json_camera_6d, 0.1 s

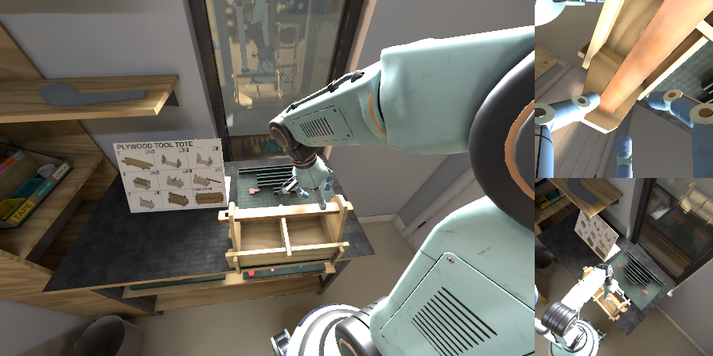R 151 53 553, 40 63 66, -12 -68 72, 60, tips 0 -38 146, 33 19 146, -32 19 146. Base. Camera 696, 0 -70 -72
{"arm": {"position": [0.151, 0.053, 0.553], "rotation": [-0.911, 0.362, 0.196, -0.116, -0.683, 0.721], "gripper": 0.060, "thumb": [0.000, -0.038, 0.146], "index": [0.033, 0.019, 0.146], "middle": [-0.032, 0.019, 0.146]}, "base": [0.000, 0.000, 0.000]}

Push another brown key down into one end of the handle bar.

{"arm": {"position": [0.149, 0.050, 0.550], "rotation": [-0.911, 0.362, 0.196, -0.116, -0.682, 0.722], "gripper": 0.060, "thumb": [0.000, -0.037, 0.146], "index": [0.033, 0.019, 0.146], "middle": [-0.032, 0.019, 0.146]}, "base": [0.000, 0.000, 0.000]}
